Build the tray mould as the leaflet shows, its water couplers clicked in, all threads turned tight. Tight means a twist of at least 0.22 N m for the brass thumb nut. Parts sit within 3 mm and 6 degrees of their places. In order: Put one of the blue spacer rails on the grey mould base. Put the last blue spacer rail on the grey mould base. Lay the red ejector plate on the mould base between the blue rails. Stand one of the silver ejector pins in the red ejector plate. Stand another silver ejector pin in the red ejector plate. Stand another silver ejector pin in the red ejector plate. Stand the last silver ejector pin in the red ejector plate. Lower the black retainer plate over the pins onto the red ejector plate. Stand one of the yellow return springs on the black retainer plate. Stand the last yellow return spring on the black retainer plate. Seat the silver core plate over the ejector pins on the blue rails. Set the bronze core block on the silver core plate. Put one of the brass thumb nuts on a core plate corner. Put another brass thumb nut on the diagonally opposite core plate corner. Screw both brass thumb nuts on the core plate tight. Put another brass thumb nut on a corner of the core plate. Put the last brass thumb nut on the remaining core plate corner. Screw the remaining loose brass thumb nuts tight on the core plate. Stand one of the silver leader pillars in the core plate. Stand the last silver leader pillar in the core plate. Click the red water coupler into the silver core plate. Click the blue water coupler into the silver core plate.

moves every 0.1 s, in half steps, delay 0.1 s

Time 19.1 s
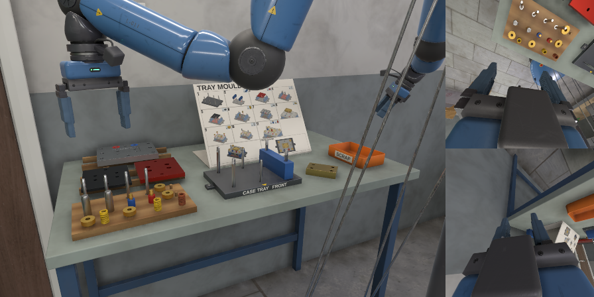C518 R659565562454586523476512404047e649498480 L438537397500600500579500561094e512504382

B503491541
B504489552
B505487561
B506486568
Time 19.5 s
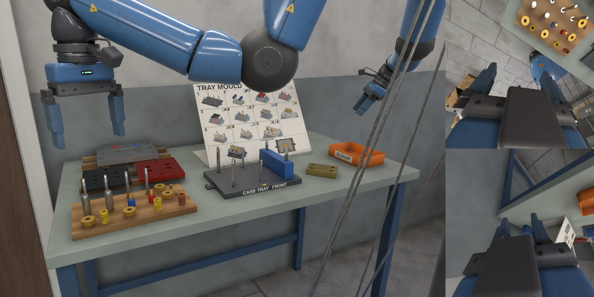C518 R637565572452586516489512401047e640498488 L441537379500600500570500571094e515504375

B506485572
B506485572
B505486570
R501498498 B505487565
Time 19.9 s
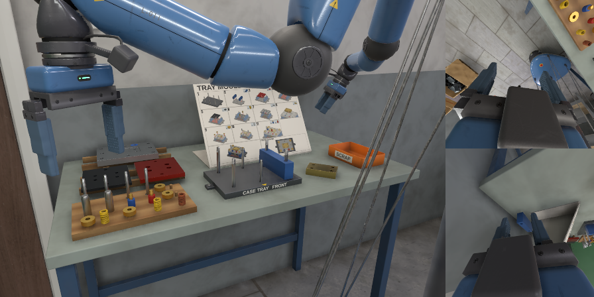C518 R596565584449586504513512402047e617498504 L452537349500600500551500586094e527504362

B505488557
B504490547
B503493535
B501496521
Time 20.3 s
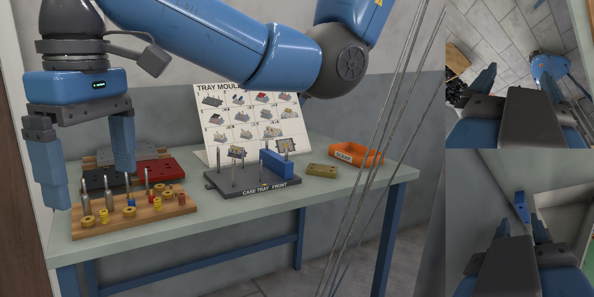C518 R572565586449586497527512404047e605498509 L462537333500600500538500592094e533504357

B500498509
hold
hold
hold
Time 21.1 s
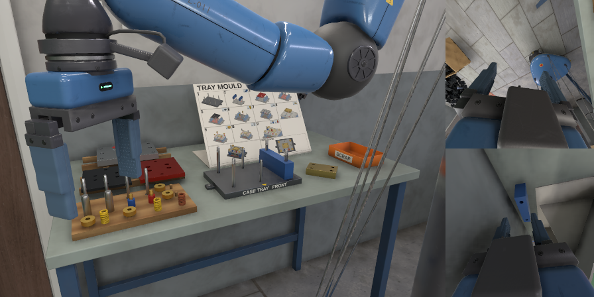C518 R567567586449586496529512405047e601497511 L464537330500600500536500593094e535504355

R482524496
R471512490
R467504486
R469500485
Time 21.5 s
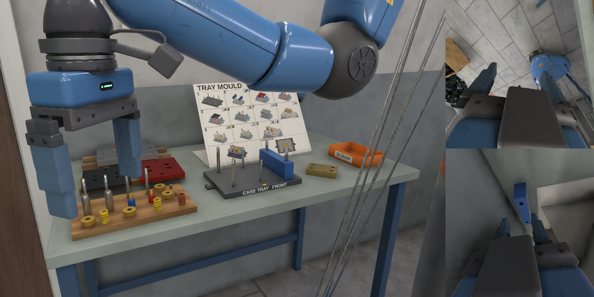C518 R562570584449586496529512405047e600497511 L464537330500600500536500593094e535504355

R482500491
hold
hold
hold
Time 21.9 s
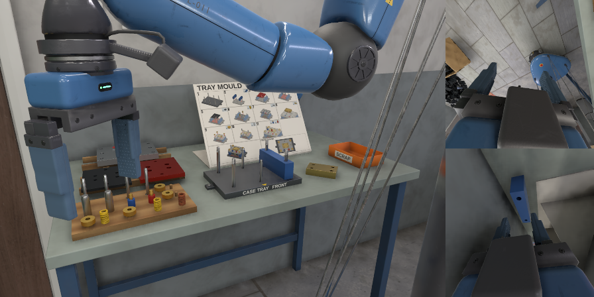C518 R559570583449586496529512405047e598498509 L464538330500600500536500593094e535504355

hold
hold
hold
hold
R495522496500502500500
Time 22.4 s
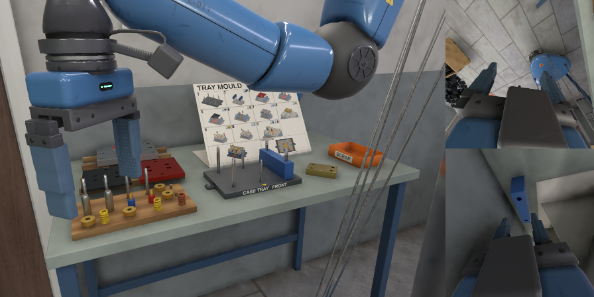C518 R559570583449586496529512405047e598498509 L464537330500600500536500593094e535504355

R491544491
R488552492
R487548498
R489544499
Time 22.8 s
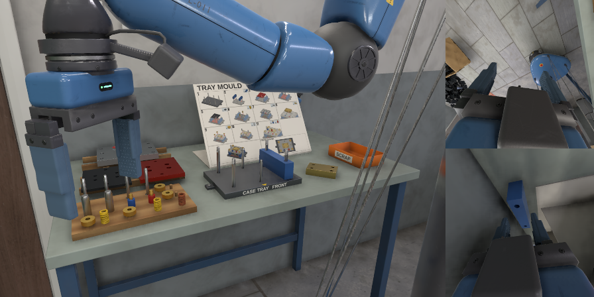C518 R558578582449586496528512405047e597497511 L464537330500600500536500593094e535504355

R491536500
R496522500
hold
hold
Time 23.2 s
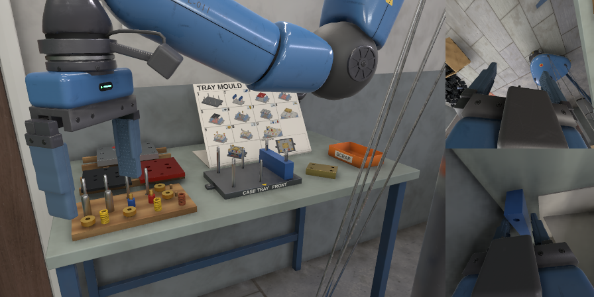C518 R556586582449586496528512405047e596493517 L464537330500600500536500593094e535504355

R501498498500500500469
hold
hold
hold
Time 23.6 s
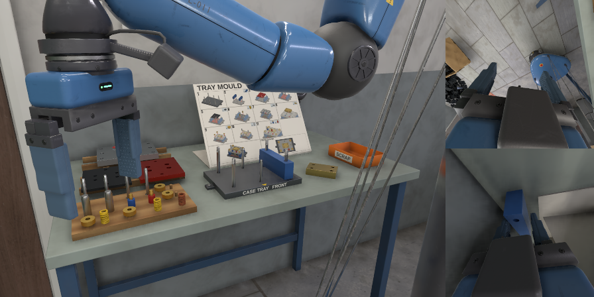C518 R556586581449586496528512405039e596494517 L464537330500600500536500593094e535504355

hold
hold
hold
hold
R504476500
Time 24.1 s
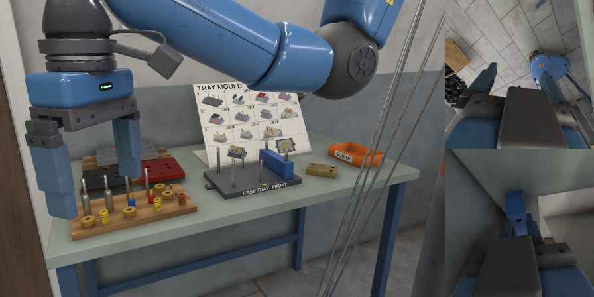C518 R556586582449586496528512405030e596494516 L464537330500600500536500593094e535504355

R509450500
R520430505
R536426509
R556448518
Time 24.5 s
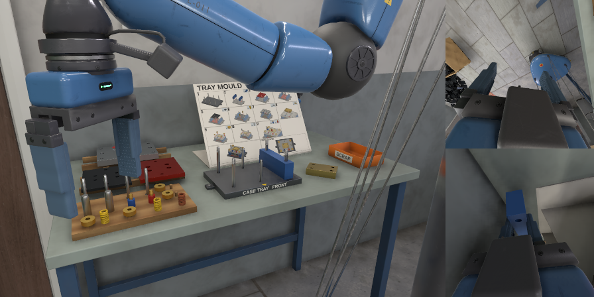C518 R559575582450586496529512405030e597498510 L464537330500600500536500593094e535504355

R571474528
R578488536
R582494538
R582496533
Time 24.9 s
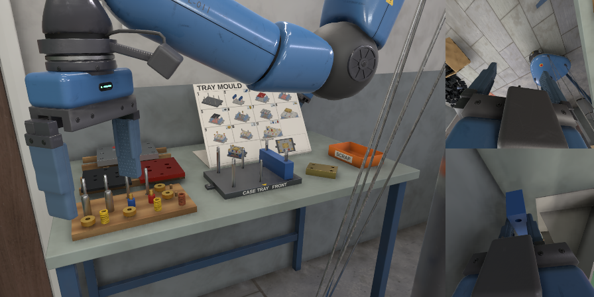C518 R575571588449586496529512405030e603496513 L464537330500600500536500593094e535504355

R577494524
R565492498500498500500
R554490466501494498500
R547488431499490497500
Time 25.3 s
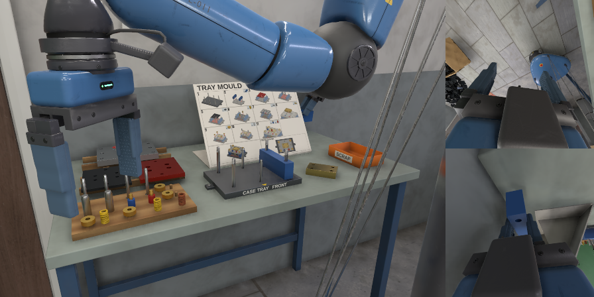C518 R590570591450587495530512405030e610491520 L464537330500600500536500593094e535504355

R545484408497488496500
R544484397497486496500
R544486395497486496500
R544486397497488496500
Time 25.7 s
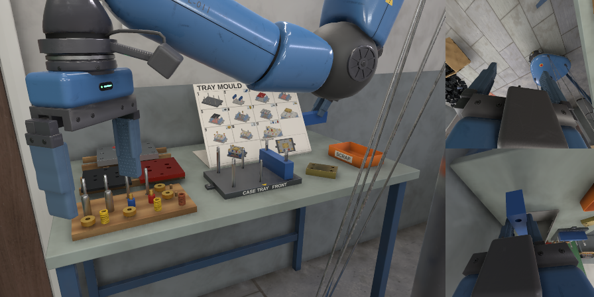C518 R600568571454588490539510408030e611501503 L464537330500600500536500593094e535504355

R541486398499488497500
R528488405500486496500
R507488417498486495500
R477488433499488497500
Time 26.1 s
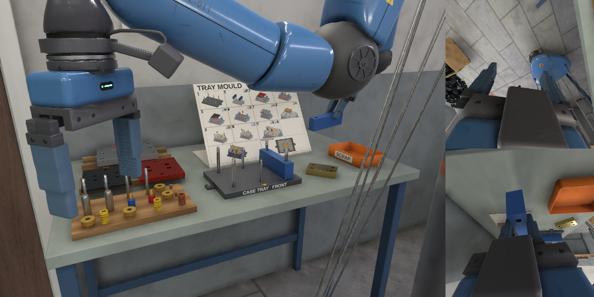C518 R608566550459590486548508413030e609507484 L464537330500600500536500593094e535504355

R448488446500490500500
R422486449500488500500
R409486449501486498500
R405486449501486498500
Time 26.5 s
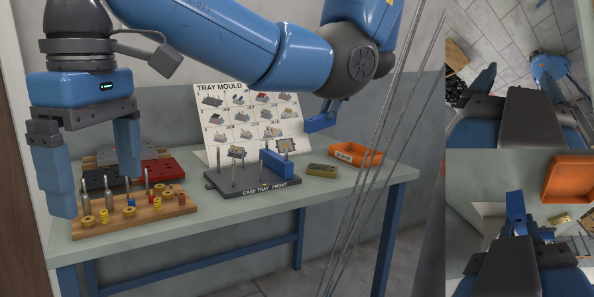C518 R595563538463591482556507418030e604509471 L464537330500600500536500593094e535504355

R403484448501486498500
R403484448500486500500
R405484449500486500500
R405484449502488501500
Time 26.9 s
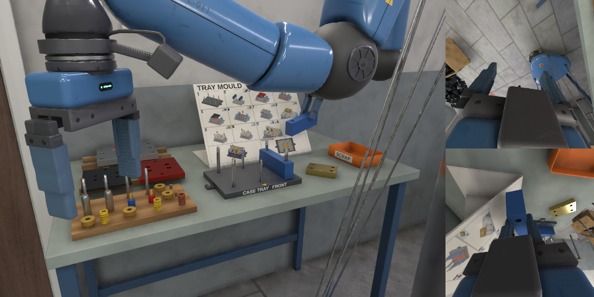C518 R574561527468592480565506424030e604509461 L464537330500600500536500593094e535504355

R402484450502488501500
R403486448500486500500
R405484449500486500500
R405484449502484501500
